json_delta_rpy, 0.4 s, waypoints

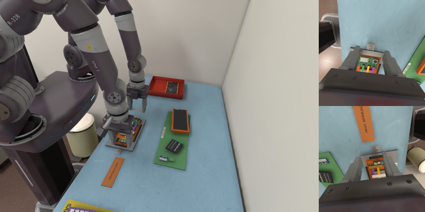R 326 -83 57, 2 3 -100, -100 7 -1, 53. L 331 140 57, 0 0 -100, 100 -8 0, 59. Base. Camera 494 -506 540, -7 82 -57, 99 13 7

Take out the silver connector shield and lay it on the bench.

{"right": {"position": {"x": 1.6, "y": 49.9, "z": -10.3}, "rotation": {"roll": 2.2, "pitch": -0.1, "yaw": 0.0}}, "left": {"position": {"x": 4.2, "y": 78.8, "z": -19.0}, "rotation": {"roll": 0.4, "pitch": 0.1, "yaw": 0.0}, "grip": 0.52}, "base": {"forward": -0.2, "left": -0.2, "turn_left": 0.0}}
